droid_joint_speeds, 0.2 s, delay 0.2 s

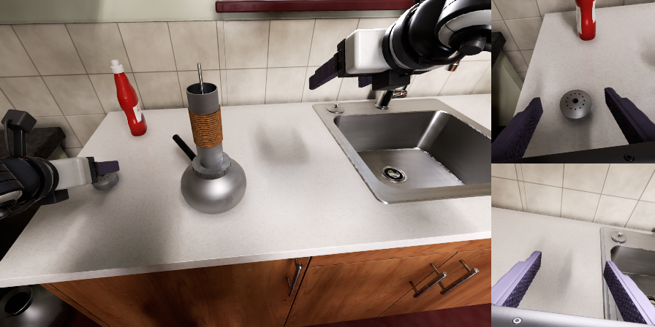R joints 115 64 -92 123 -119 77 66, 557 -279 246, 82 -6 -57, -7 -100 0, 92. L joints 59 58 -61 121 -149 74 63, 588 261 71, 79 3 -61, 4 -100 0, 92. Torso joints 350. Base. Camera 153 -15 417, 74 -14 -66, -18 -98 0

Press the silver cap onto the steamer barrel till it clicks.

[0.00, 0.00, 0.00, 0.00, 0.00, 0.00, 0.00, 0.28, -0.16, -0.15, -0.08, -0.32, -0.23, -0.27, 0.00, 0.28, 0.001, 0.000, 0.000, 0.00]
